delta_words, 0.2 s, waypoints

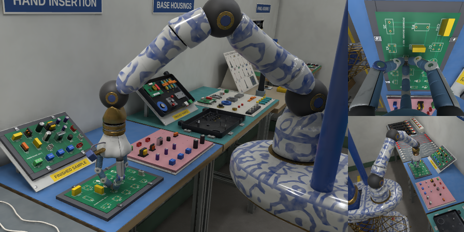R -139 486 864, 0 100 0, -51 0 86, 8, tips 0 -12 147, 11 7 147, -10 5 146. Base. Camera 510, 2 31 95, 100 -5 0

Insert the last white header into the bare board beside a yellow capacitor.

R down 4 tipaway 0 close 8t500505498i495494497m502498499 B500500500
